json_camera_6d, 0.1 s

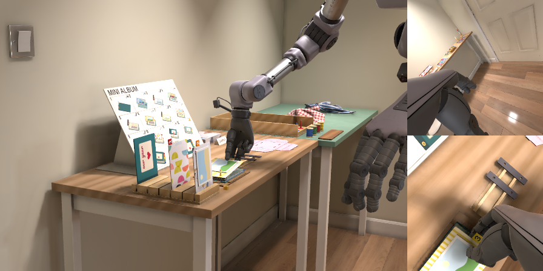R 81 75 1697, -33 79 -51, 30 60 74, 11, tips 15 35 125, 22 61 126, 5 60 125, -12 43 55, -28 40 51. L 239 72 691, -1 98 19, 88 -8 47, 96, tips 15 12 123, 26 -105 124, 5 -106 125, -16 -106 122, -40 -102 103. Base. Camera 439, 1 -98 -19
{"right": {"position": [0.081, 0.075, 1.697], "rotation": [-0.895, -0.088, 0.436, 0.301, 0.601, 0.740], "gripper": 0.011, "thumb": [0.015, 0.035, 0.125], "index": [0.022, 0.061, 0.126], "middle": [0.005, 0.060, 0.125], "ring": [-0.012, 0.043, 0.055], "little": [-0.028, 0.040, 0.051]}, "left": {"position": [0.239, 0.072, 0.691], "rotation": [-0.482, -0.169, 0.860, 0.876, -0.084, 0.475], "gripper": 0.096, "thumb": [0.015, 0.012, 0.123], "index": [0.026, -0.105, 0.124], "middle": [0.005, -0.106, 0.125], "ring": [-0.016, -0.106, 0.122], "little": [-0.040, -0.102, 0.103]}, "base": [0.000, 0.000, 0.000]}

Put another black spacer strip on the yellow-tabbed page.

{"right": {"position": [0.084, 0.076, 1.707], "rotation": [-0.891, -0.094, 0.443, 0.344, 0.497, 0.797], "gripper": 0.011, "thumb": [0.015, 0.035, 0.125], "index": [0.021, 0.061, 0.126], "middle": [0.005, 0.061, 0.125], "ring": [-0.012, 0.043, 0.055], "little": [-0.027, 0.040, 0.051]}, "left": {"position": [0.239, 0.072, 0.691], "rotation": [-0.482, -0.170, 0.860, 0.876, -0.084, 0.475], "gripper": 0.096, "thumb": [0.015, 0.012, 0.123], "index": [0.026, -0.105, 0.124], "middle": [0.005, -0.106, 0.125], "ring": [-0.016, -0.106, 0.122], "little": [-0.040, -0.102, 0.103]}, "base": [0.000, 0.000, 0.000]}
